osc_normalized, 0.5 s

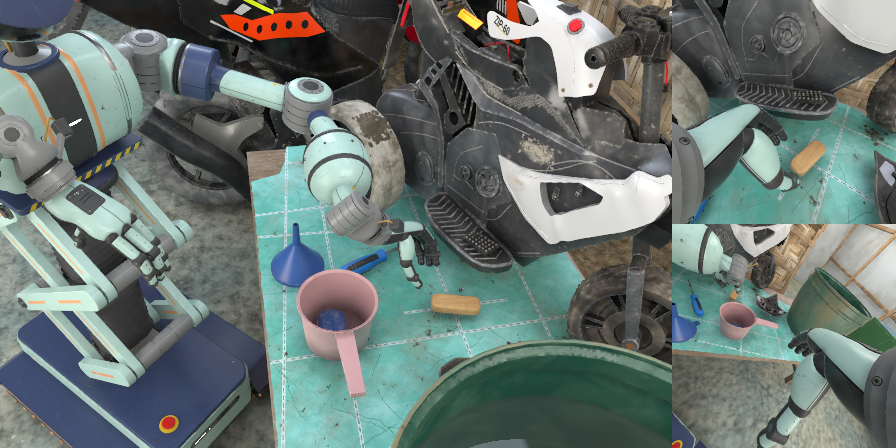R 419 -151 303, 0 0 -100, 97 26 0, 96, tips 15 -25 116, 21 118 117, 4 118 118, -12 119 114. L 720 261 106, 54 -1 -84, 8 -100 6, 55, tips 15 -12 124, 21 -81 126, 4 -82 125, -13 -82 121. Camera 1019 -464 931, -42 60 -68, 81 58 1

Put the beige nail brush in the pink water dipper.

[0.000, 0.000, 0.000, 0.000, 0.000, 0.000, -1.00, 0.000, 0.000, 0.000, 0.000, 0.000, 0.000, 0.000, 0.000, 0.000, 0.000, 0.000, 0.000, 0.068, 0.129, -0.279, -0.026, -0.033, 0.057, -0.13, 0.000, 0.000, 0.000, 0.000, 0.000, 0.000, 0.000, 0.000, 0.000, 0.000, 0.000, 0.000]
